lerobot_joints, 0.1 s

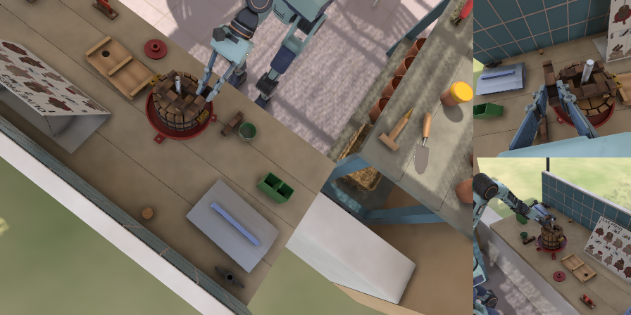R joints 23 29 43 120 61 -22 113, 625 123 251, 71 10 -70, 14 -99 -1, 23. Torso joints 394. Base. Camera 944 368 1019, -29 -6 -96, -67 73 16
{"j1.pos": 22.9, "j2.pos": 29.3, "j3.pos": 43.0, "j4.pos": 120.4, "j5.pos": 61.1, "j6.pos": -22.1, "j7.pos": 112.5, "grip.pos": 17, "t1.pos": 393.7, "forward.pos": 0.0, "left.pos": 0.0, "turn_left.pos": 0.0}

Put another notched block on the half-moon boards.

{"j1.pos": 27.1, "j2.pos": 25.6, "j3.pos": 41.7, "j4.pos": 120.9, "j5.pos": 61.7, "j6.pos": -16.8, "j7.pos": 110.8, "grip.pos": 9, "t1.pos": 393.6, "forward.pos": 0.0, "left.pos": 0.0, "turn_left.pos": 0.0}
